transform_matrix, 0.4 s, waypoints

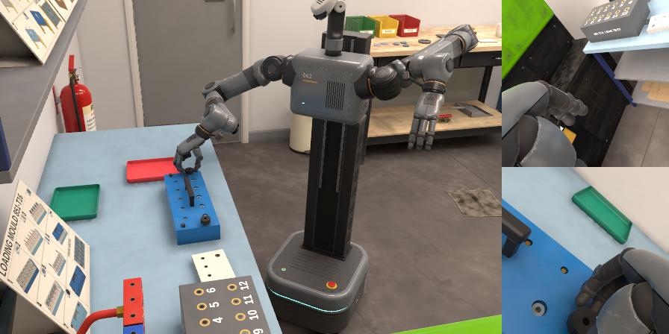R 523 -358 77, 0 0 -100, 68 -73 0, 30, tips 16 23 123, 26 69 124, 6 69 124, -14 43 56. L 425 405 330, -1 0 -100, -100 -7 1, 96, tips 17 13 122, 29 -106 123, 6 -107 125, -18 -107 121. Base. Camera 1854 580 928, -79 -40 -46, -46 89 1
right matrix: 0.730 0.683 0.004 0.523 0.683 -0.730 0.000 -0.358 0.003 0.003 -1.000 0.077; gripper: 0.030; thumb: 0.016 0.023 0.123; index: 0.026 0.069 0.124; middle: 0.006 0.069 0.124; ring: -0.014 0.043 0.056
left matrix: 0.073 -0.997 -0.007 0.425 -0.997 -0.073 -0.001 0.405 0.001 0.007 -1.000 0.330; gripper: 0.096; thumb: 0.017 0.013 0.122; index: 0.029 -0.106 0.123; middle: 0.006 -0.107 0.125; ring: -0.018 -0.107 0.121
base: 0.000 0.000 0.000

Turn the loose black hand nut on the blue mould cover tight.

right matrix: 0.009 1.000 0.003 0.522 1.000 -0.009 -0.002 -0.359 -0.002 0.003 -1.000 0.077; gripper: 0.029
left matrix: 0.073 -0.997 -0.006 0.424 -0.997 -0.073 0.000 0.404 0.000 0.006 -1.000 0.330
